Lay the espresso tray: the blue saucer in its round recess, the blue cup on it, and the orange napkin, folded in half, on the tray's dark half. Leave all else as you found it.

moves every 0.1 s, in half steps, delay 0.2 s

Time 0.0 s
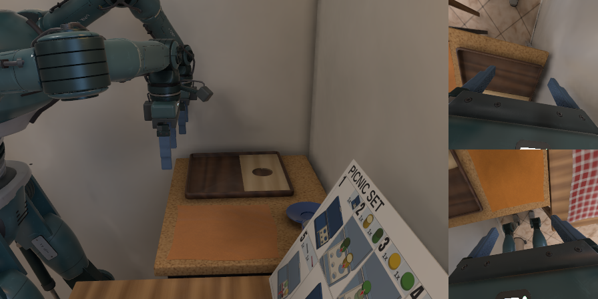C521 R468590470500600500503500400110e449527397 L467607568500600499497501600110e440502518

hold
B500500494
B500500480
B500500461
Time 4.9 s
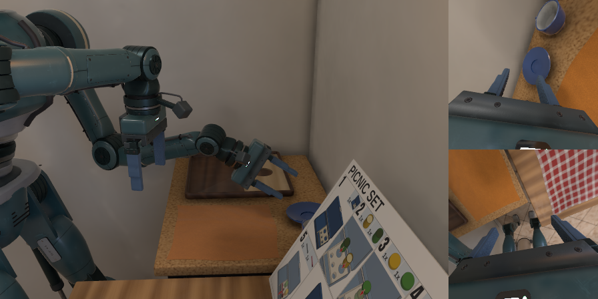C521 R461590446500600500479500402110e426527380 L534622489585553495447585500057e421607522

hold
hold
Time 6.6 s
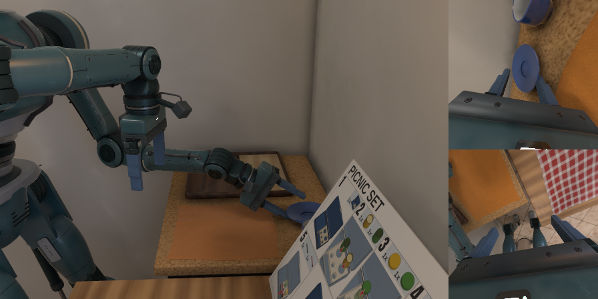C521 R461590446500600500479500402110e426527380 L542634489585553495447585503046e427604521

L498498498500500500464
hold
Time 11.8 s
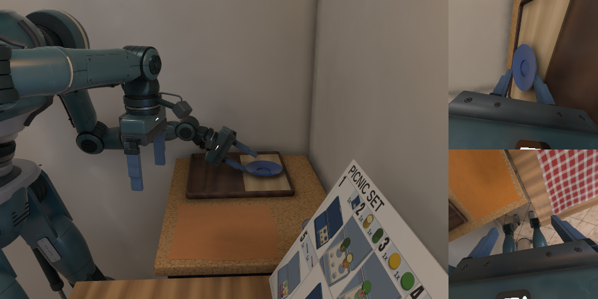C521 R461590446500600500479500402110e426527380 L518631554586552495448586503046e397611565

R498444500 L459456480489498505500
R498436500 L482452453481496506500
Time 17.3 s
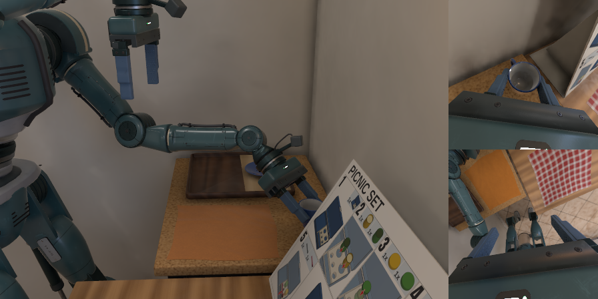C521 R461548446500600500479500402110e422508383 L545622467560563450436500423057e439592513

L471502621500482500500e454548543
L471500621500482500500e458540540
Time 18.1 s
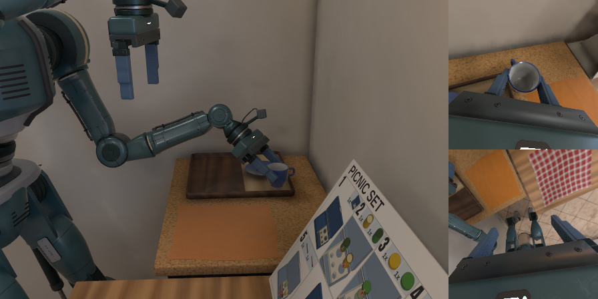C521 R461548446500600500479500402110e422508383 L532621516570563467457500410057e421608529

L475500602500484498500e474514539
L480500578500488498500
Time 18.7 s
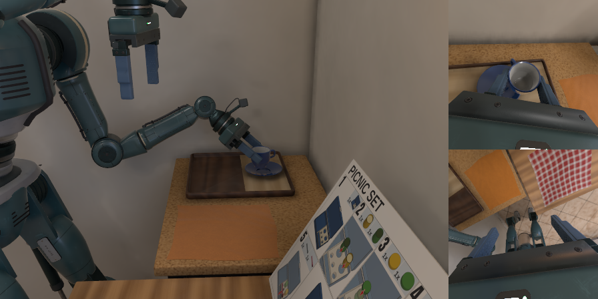C521 R461548446500600500479500402110e422507383 L525621543575562476469500405057e415611538

hold
hold
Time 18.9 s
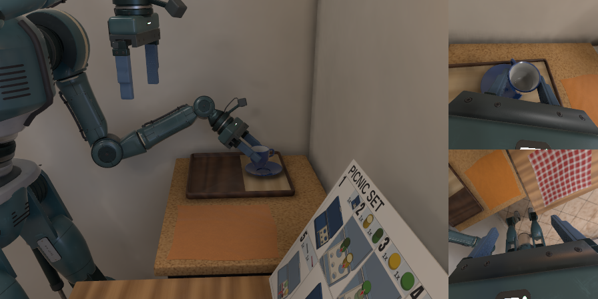C521 R461548446500600500479500402110e422507383 L524621544575562476470500405057e415611538

L500500500
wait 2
L509512521
L517522539
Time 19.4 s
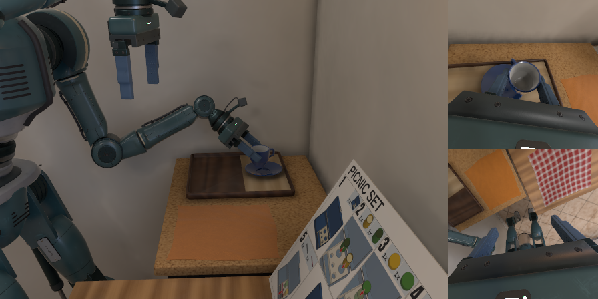C521 R461548446500600500479500402110e422507383 L524621544575562476470500405057e415611538

L520528543
L515526533
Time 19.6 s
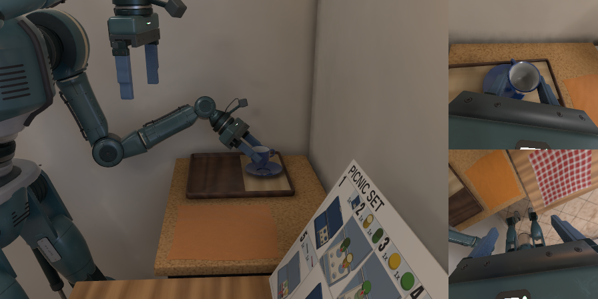C521 R461548446500600500479500402110e422507383 L526624548575562476470500405057e416611540

L508526519
L504524507
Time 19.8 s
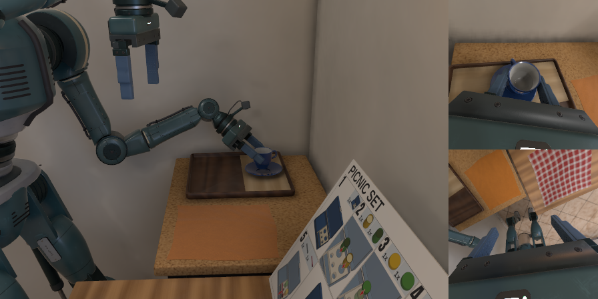C521 R461548446500600500479500402110e422507383 L528626552575562476470500405057e417611543

L500516502
L500506502500500502523
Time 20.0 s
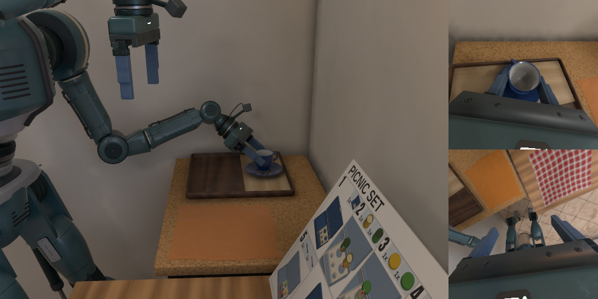C521 R461548446500600500479500402110e422507383 L528628552575562476470500405057e417611543

hold
L500500500500500500500
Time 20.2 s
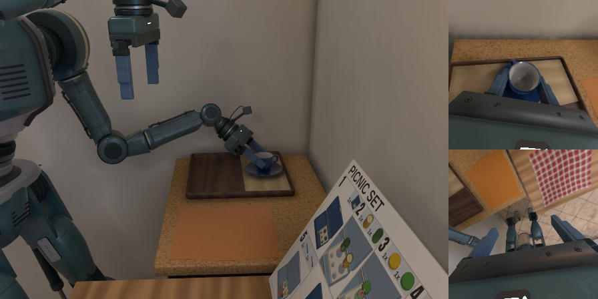C521 R461548446500600500479500402110e422507383 L528630553575562476470500405062e417611543

hold
hold
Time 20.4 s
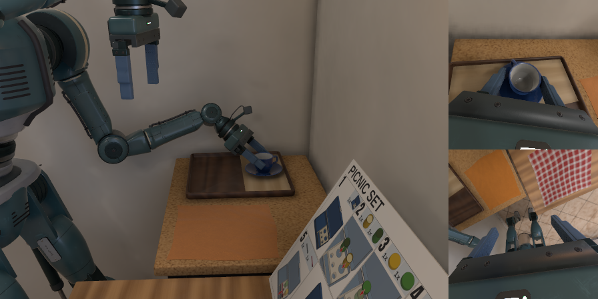C521 R461548446500600500479500402110e422507383 L528630553575562476470500405080e418610543

hold
R515532503504516499460 L477480507
R531564503506532501460 L455460512502500500500
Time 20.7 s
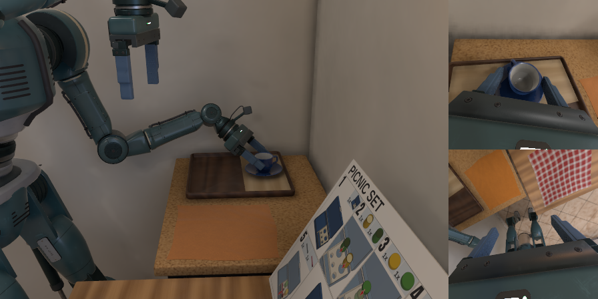C521 R461548446500600500479500402110e422507383 L528630553575562476470500405080e417611543

R542592503509546502460 L447450503511506502500
R550604505511554502460 L447448483521514504469e475506518
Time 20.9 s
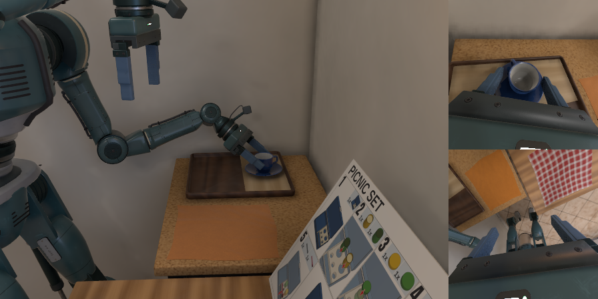C521 R462550446500600501475501403108e422509383 L527628553575562476470500405080e416611543

R553612507511558502460 L452450449540530506500
R553612507511558504467e520550506 L458452419557544508500
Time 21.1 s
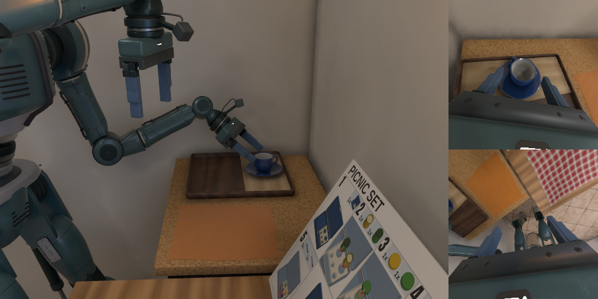C521 R466559447499600504460503408090e424513383 L521623554574563477468503405080e413612544

R554616505511560506500e521552510 L460458402566554510500
R554612505511558506500 L460470402564558513500
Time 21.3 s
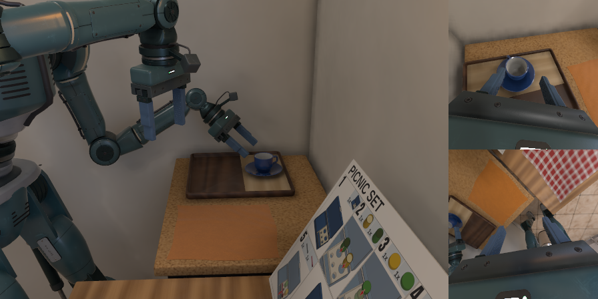C521 R473574448499600509437506422068e428521384 L515616547569569479455519412064e412612547

R555614507511558506500 L458488401563562515500
R555612507512558508500 L458506401559564518500e548480514
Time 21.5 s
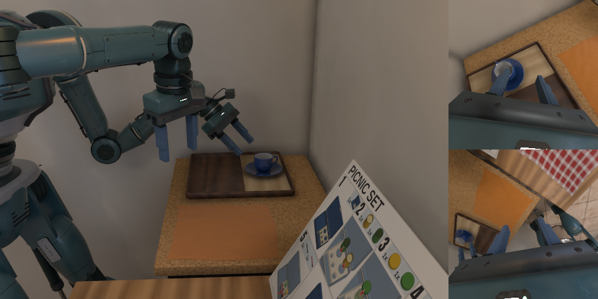C521 R477583448499599512426507433054e429524384 L512613539564575483443531424050e413612548

R555614507512558510500 L457528399555568519500
R553614507510558510500 L458544403551568520500
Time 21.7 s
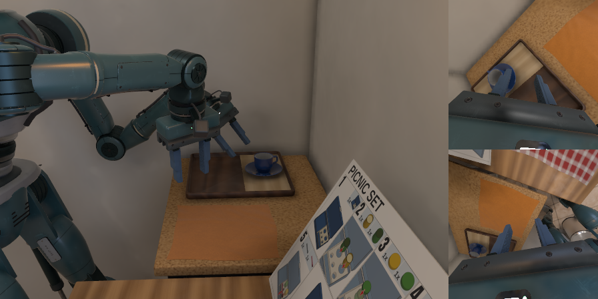C521 R483595449499599516413507451048e431531386 L508611529556582487426542447049e418610550

R546608506508550508500 L462558408545566521500
R538600504508540507500 L466566419539558520500
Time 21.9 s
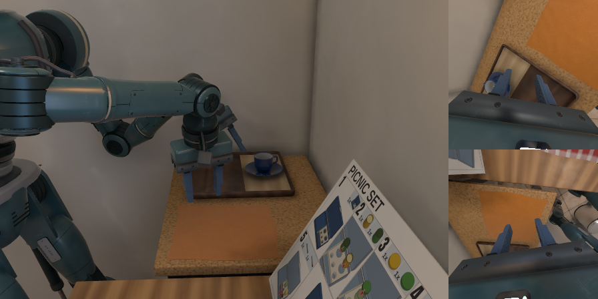C521 R490610450499598521403504476048e435542392 L502615516545589493412544483049e424607550

R523582501505524505500 L478564445523538513500
R511556502502510502500 L491552475510518506500
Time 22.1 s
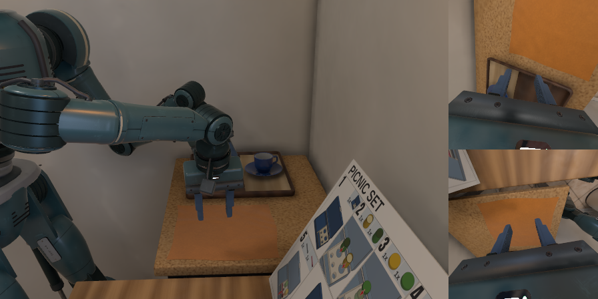C521 R494621451500597524400501493048e436549396 L499622507537593498408537511049e427606548

R504526501 L497530495
L498512500
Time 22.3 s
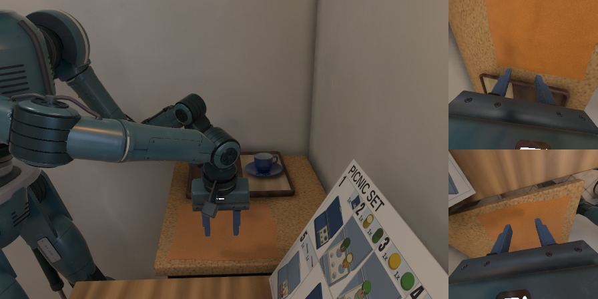C521 R496629451499597526400499500048e436553398 L497628502533594501408532524049e427606547

R500500500 L500500500498500500500
hold
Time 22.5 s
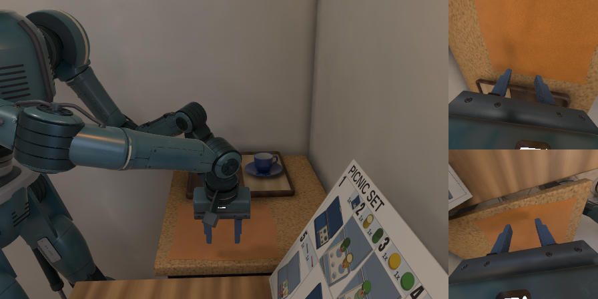C521 R496631451500597526400500500048e436553399 L496631502533595501409531525049e427606547

R500500500
hold
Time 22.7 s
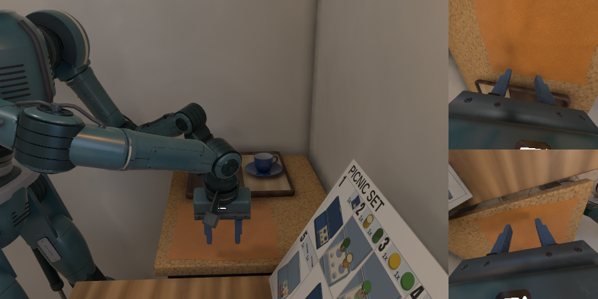C521 R496631451500597526400500500048e436553399 L496631502532595500408531525049e427606547

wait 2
Le485510477
L502500500e472516455
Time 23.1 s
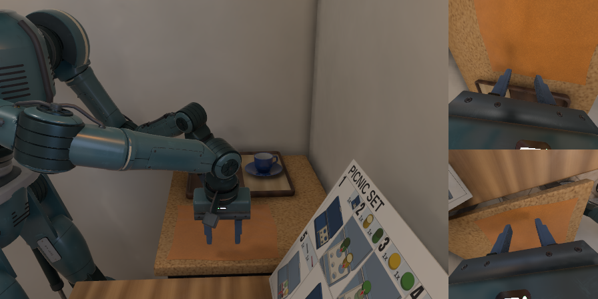C521 R496631451500597526400500500048e436553399 L496631502532595500408531525049e427606547

Le468516446
L500500500e474510457
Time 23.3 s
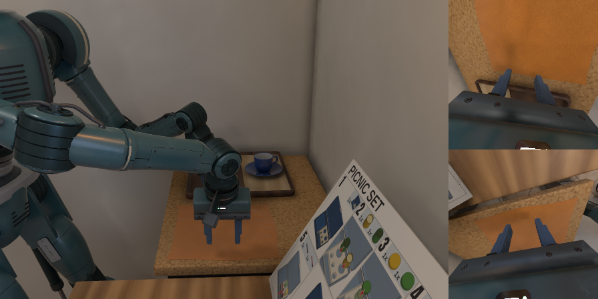C521 R496631451500597526400500500048e436553399 L497630502532595500408531525049e426607545

Le487506476
hold
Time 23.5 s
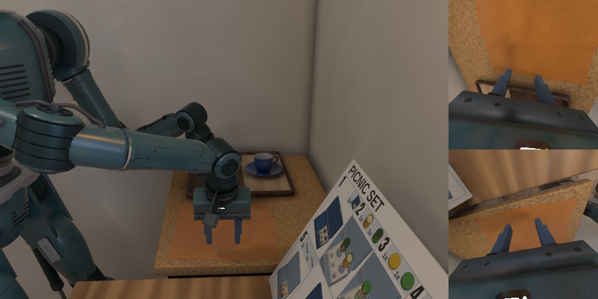C521 R496631451500597526400500500048e436553399 L497631501532595500408531525049e422609539

hold
hold
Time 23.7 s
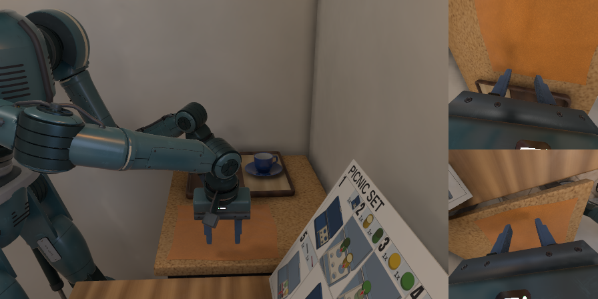C521 R496631451500597526400500500048e436553399 L497631502532595500408531525049e421609536

R500512502 L501520504496484521500
R501526504 L501538506495470542500
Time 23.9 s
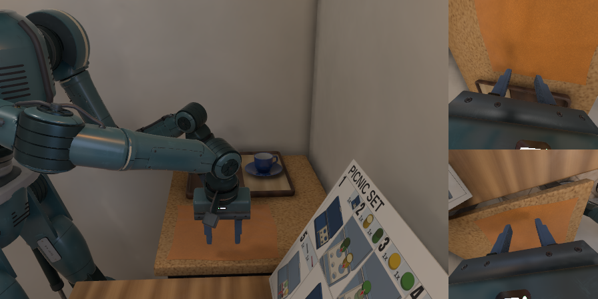C521 R496631451500597526400500500048e436553399 L497631502532595500408531525049e421609536

R501532504 L500540502496468546500
R502526502 L500532500500476537500
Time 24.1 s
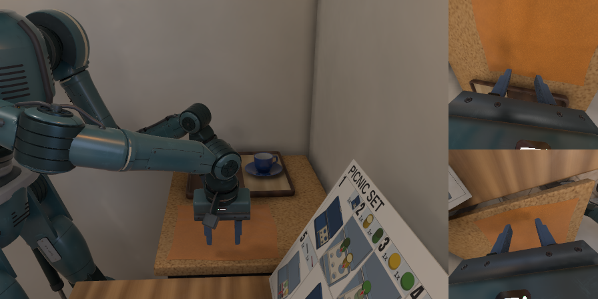C521 R496634452500597526400500500048e436555400 L497635502518598500403518515049e424607532

R500520502 L500524500501486522500
R500516502 L500518500500494508500
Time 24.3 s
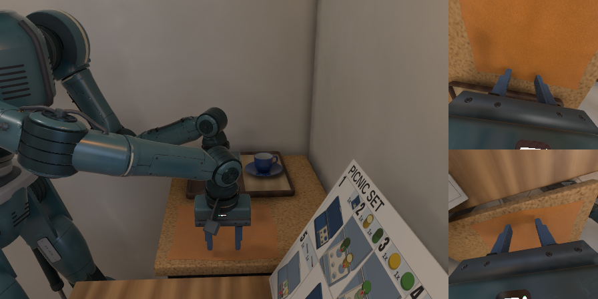C521 R496636452500597526400500500048e436556401 L497638502504600501400504505049e428605529

R500516500 L500516502
R500516498 L500516502
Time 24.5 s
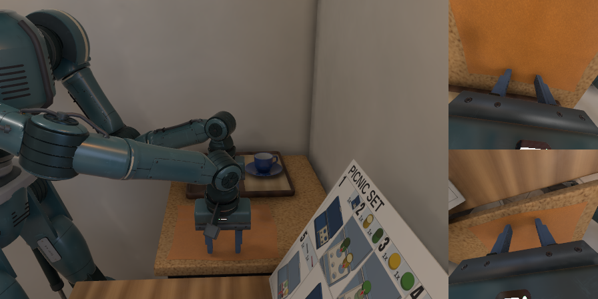C521 R497638452500597526400500500048e436558402 L497640502500600501400500502049e429604528

L500512500500500500500
hold
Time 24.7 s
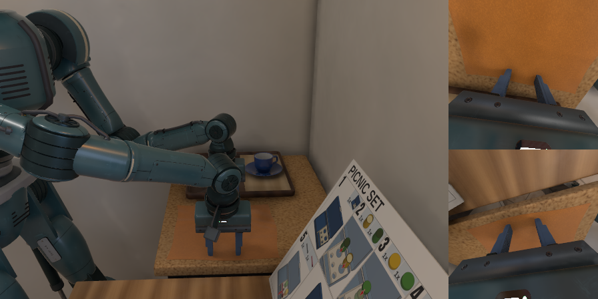C521 R497639452500597526400500500048e436558402 L496641502500600501400500502049e429604528

hold
R500510500500500500497 L500512500500500500500
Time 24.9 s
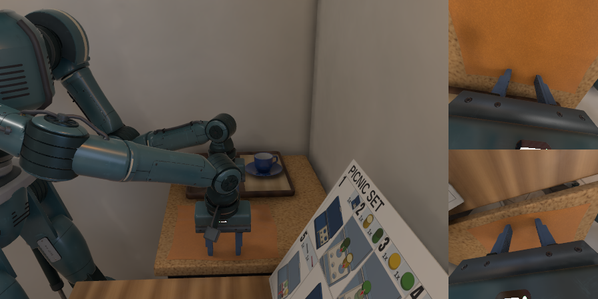C521 R497639452500597526400500500048e436558402 L496641502500600501400500502049e430604528

R500510500500500502490
L500510500500500500500
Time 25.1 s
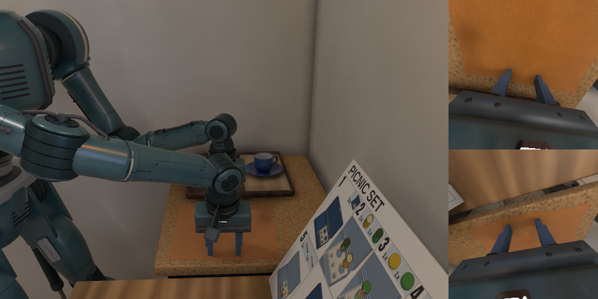C521 R497639452500597526400500500048e436558402 L496641502499600501400499502049e430604528

R500510498500500500509
hold
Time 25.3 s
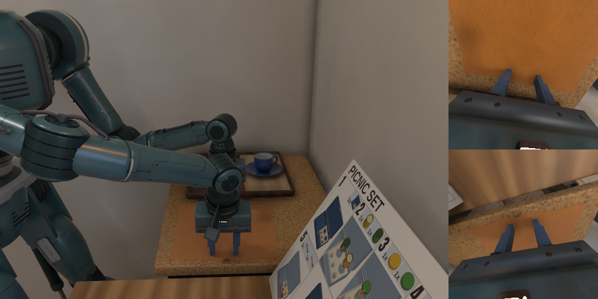C521 R497639452499597526400499500039e437558402 L496641502499600501400499502049e430604528

hold
R498512498498500502500 L500510500500500500497
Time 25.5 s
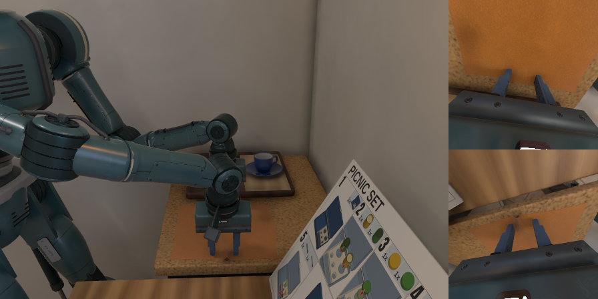C521 R497639452500596526400500500042e436558402 L496641502499600501400499502049e430603528

L500510500500500500509
L502510502500500498500
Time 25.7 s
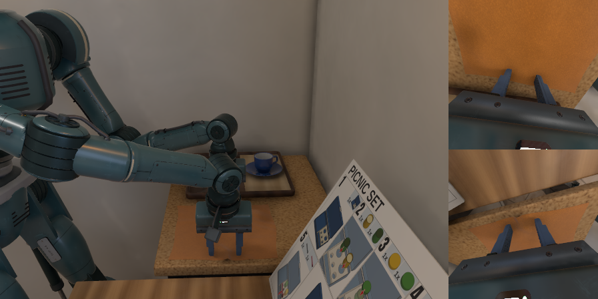C521 R497639452500597526400500500047e437558403 L496641502498600501400498502046e430603527

hold
hold
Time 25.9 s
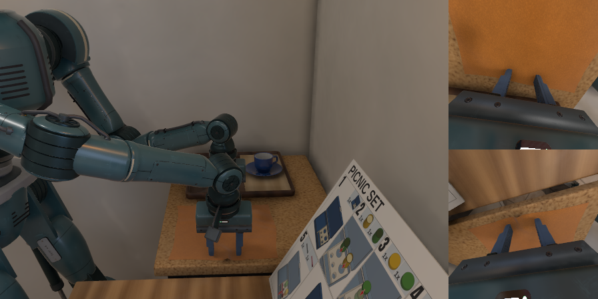C521 R497639452500597526400500500047e437558403 L496641502499600501400499502048e430603528

R496510499 L502510500500500500500
R496510499500500502490 L502510500500500502490
hold
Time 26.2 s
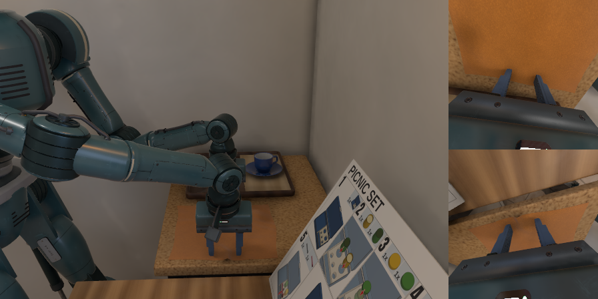C521 R497639452500597526400500500047e437558403 L496641502498600501400498502048e430603528

R496510499500500502490 L500510500500500500490
R498510498498500500490 L496510501500500500490
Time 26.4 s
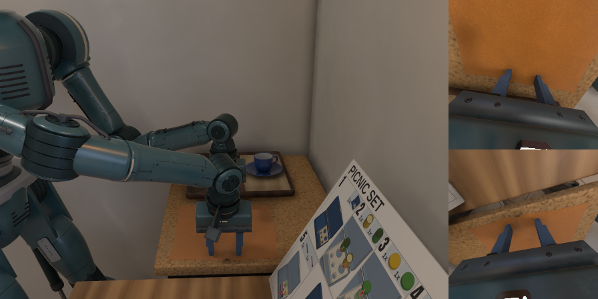C521 R497639452500597526400499500044e437558402 L497641502498600501400498502042e430603527

R498510498498500500490 L498510500498502500490
R498510498500500502490 L500510502500502500490
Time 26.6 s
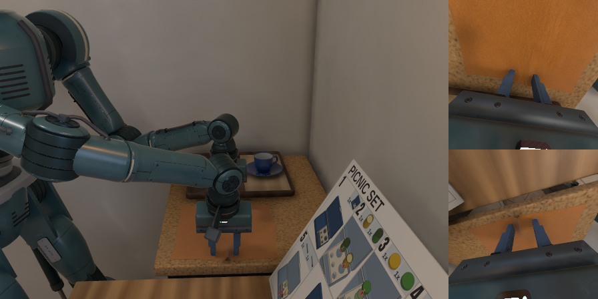C521 R497639452500596526400499500038e436558402 L497641502498600501400498501032e430603527

R500510498500500502490 L500510502500500500490
R500510498500500500490 L500510502500500500490
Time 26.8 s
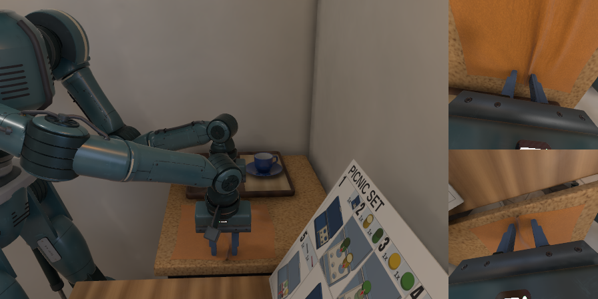C521 R496639452500597526400500500028e436558402 L496641502498600500400498502023e430603527

R500510500498500500490 L500510502500500500491
R500510500498500502491 L498510500500500502495
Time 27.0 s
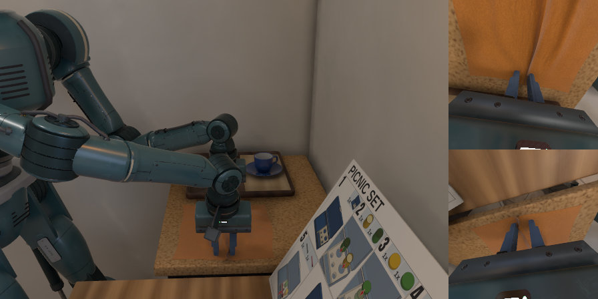C521 R497639452499596526400499500019e436558402 L497641502498600500400498502014e430603527

R500510498498500502495
R498510498500500500495 L496510501
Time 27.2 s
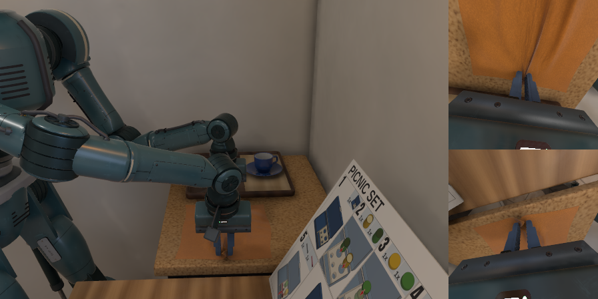C521 R497639452500597526400500500010e436558402 L497641502499600500400499502008e430603528

R498510498500500500495
hold
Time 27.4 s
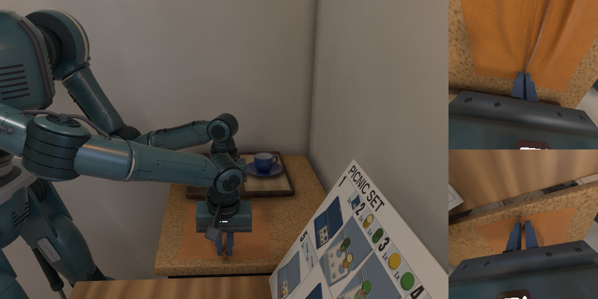C521 R497639452499597526400499500010e437558403 L497641502499600500400499502003e430603527

hold
hold
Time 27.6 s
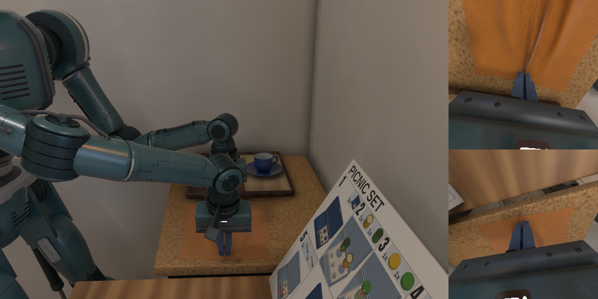C521 R497639452499597526400499500002e437558403 L497641502499600500400499502003e430603527

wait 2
R498482498500502490500 L496478501500500490500
R498452500499504478500 L496446501499500478500
